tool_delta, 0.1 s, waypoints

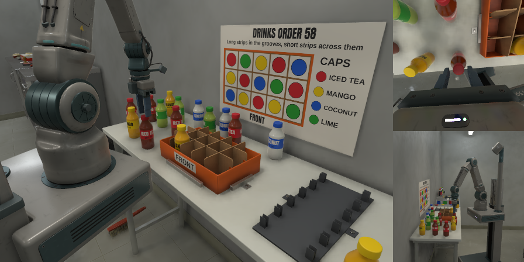R -198 289 868, 0 100 0, 62 0 -78, 43. Base. Camera 434, -1 39 92, 100 2 0

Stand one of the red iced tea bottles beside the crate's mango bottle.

R500500518500500500500 B500500500
